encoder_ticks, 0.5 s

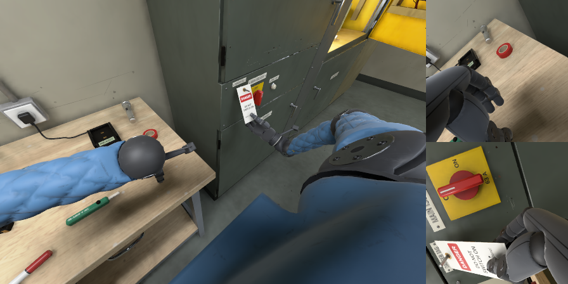R joints 34 70 -93 62 -104 -82 -19, 442 -564 74, 52 46 72, 85 -23 -47, 0, tips 16 38 123, 24 54 125, 6 52 125, -13 48 121. L joints 86 0 -93 106 -135 98 -79, 417 -97 110, 0 0 -100, -100 5 0, 34, tips 17 -21 123, 26 -72 125, 6 -72 125, -15 -73 121. Torso joints 392. Camera 109 -55 516, 52 -45 -72, -65 -76 0
2435,2845,993,2758,870,1112,1835,0,16,38,123,24,54,125,6,52,125,-13,48,121,3031,2048,992,3257,515,3160,1150,34,17,-21,123,26,-72,125,6,-72,125,-15,-73,121,392

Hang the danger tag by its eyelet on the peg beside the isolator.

2435,2844,993,2758,870,1112,1835,14,16,32,123,25,62,125,6,63,124,-14,64,121,3031,2048,992,3257,515,3160,1150,35,17,-21,123,26,-72,125,6,-72,125,-15,-72,121,392
